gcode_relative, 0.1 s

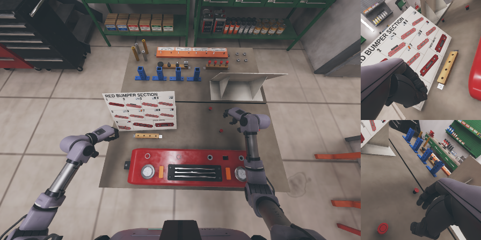R 512 -315 123, 2 1 -100, 87 49 2, 38, tips 15 20 124, 23 73 126, 5 73 125, -11 40 66, -27 38 59. L 390 390 142, 2 -1 -100, -82 58 -3, 0, tips 15 -42 124, 21 -52 125, 5 -52 125, -12 -41 60, -27 -39 55. Base. Head 0 69. Camera 216 0 875, 36 0 -93, 0 -100 0

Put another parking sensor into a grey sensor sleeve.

T1 G91 G1 X18.2 Y11.1 Z-2.7 A0.0 B-0.4 C-0.8 S37.5
